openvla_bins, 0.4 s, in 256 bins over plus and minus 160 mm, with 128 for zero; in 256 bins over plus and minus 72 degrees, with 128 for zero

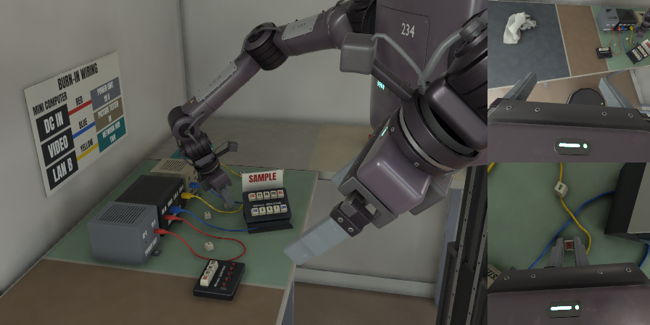R -45 109 1422, 39 75 53, 47 34 -82, 16. L 79 47 479, -51 51 69, 48 -50 72, 110. Base. Camera 687, -3 -92 -40

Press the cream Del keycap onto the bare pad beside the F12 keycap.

128 113 119 126 123 129 0 128 128 128 128 128 128 255 128 128 128
